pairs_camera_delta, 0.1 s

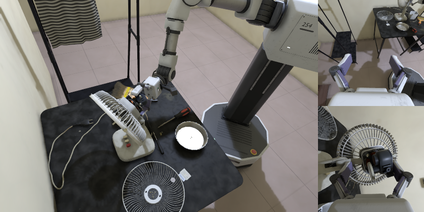R -82 -1 716, -51 65 -56, -12 -70 -70, 96. L 794 138 604, -86 49 15, -31 -74 60, 96. Camera 1533, 10 -63 -77

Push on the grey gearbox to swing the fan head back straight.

R: position x=-1 y=+1 z=+0 rotation rx=-0.3 ry=+0.1 rz=+0.0 grip=-1 | L: position x=-1 y=+0 z=+0
